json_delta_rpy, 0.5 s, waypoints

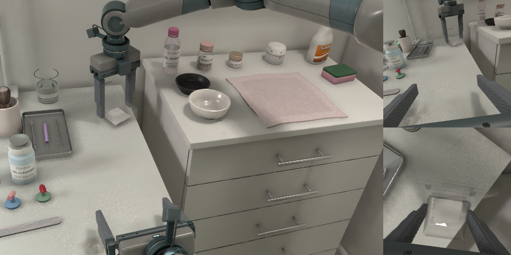R 506 -752 33, 0 0 -100, -91 -42 0, 84. L 551 -345 44, 4 -94 -34, -100 -4 0, 128. Camera 723 266 701, -34 -75 -57, -94 34 11

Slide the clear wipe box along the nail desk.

{"right": {"position": {"x": 3.2, "y": 15.5, "z": 12.0}, "rotation": {"roll": 0.4, "pitch": 0.0, "yaw": -0.8}, "grip": 0.63}, "left": {"position": {"x": 0.4, "y": -0.5, "z": 0.3}}}
